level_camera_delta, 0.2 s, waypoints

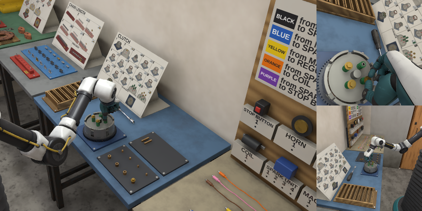R -166 902 1191, 0 100 -7, 1 7 100, 0, tips 18 35 106, 19 56 106, 7 43 70, -10 40 63, -21 39 57. Base. Camera 1852, 4 57 82, 100 -7 0

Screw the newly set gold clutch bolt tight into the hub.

R499501499500549500500t501508496i501494497m500500497r500500497l500500498 B500500500
